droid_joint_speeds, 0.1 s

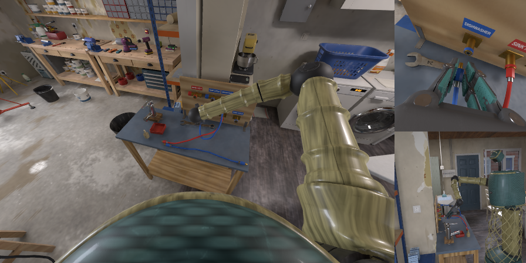R joints 101 22 55 105 -135 -68 -65, 822 -26 976, 67 -14 -73, -21 -98 0, 19. Torso joints 777. Head 0 49. Camera 128 -1 1623, 66 0 -75, 0 -100 0

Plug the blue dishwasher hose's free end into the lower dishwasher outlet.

[-0.03, 0.00, -0.03, -0.18, 0.06, 0.06, 0.02, 1.00, 0.000, 0.00, 0.00]
